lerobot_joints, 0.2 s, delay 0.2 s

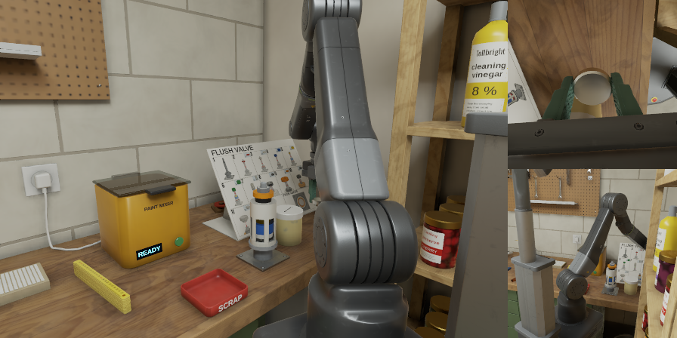R joints 23 39 85 0 56 51, 499 -252 113, -1 1 -100, -96 -28 0, 42. Torso joints 516. Base. Camera -262 316 417, 89 -40 -21, -41 -91 0
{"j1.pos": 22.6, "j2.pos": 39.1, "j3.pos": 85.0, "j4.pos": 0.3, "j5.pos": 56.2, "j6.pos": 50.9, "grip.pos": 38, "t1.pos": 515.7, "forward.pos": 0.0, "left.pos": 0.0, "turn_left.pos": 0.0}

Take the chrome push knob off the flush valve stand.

{"j1.pos": 29.8, "j2.pos": 52.1, "j3.pos": 74.2, "j4.pos": 0.1, "j5.pos": 53.7, "j6.pos": 67.4, "grip.pos": 31, "t1.pos": 515.7, "forward.pos": -0.1, "left.pos": 0.0, "turn_left.pos": 0.0}
